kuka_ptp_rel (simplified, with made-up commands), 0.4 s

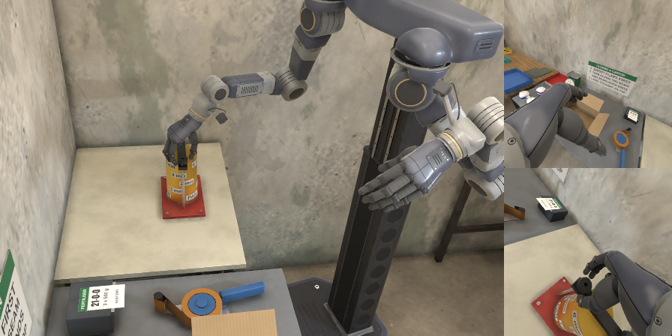R joints 79 25 -88 96 23 -60 4, 484 -240 217, 0 0 -100, 99 14 0, 41, tips 15 19 124, 24 74 125, 6 74 125, -10 41 64, -22 39 57. L joints -43 -52 126 128 100 -83 32, 278 393 552, 49 -50 -71, -78 -62 -11, 96, tips 15 12 123, 21 -106 124, 4 -106 125, -13 -107 122, -28 -104 102. Torso joints 804. Base. Camera 828 1007 1132, -34 -73 -59, -92 38 7

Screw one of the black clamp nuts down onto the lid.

R: PTP_REL {A1 -8.50, A2 16.51, A3 1.36, A4 -12.72, A5 41.37, A6 -0.02, A7 -45.13}
R: GRIP(40.3)
R: SET_ring({ring_x 0.1, ring_y -1.2, ring_z 1.7})
R: SET_little({little_x 0.1, little_y -0.2, little_z 1.5})
L: PTP_REL {A1 -0.06, A2 -0.01, A3 -0.03, A4 -0.10, A5 -0.04, A6 0.02, A7 -0.05}
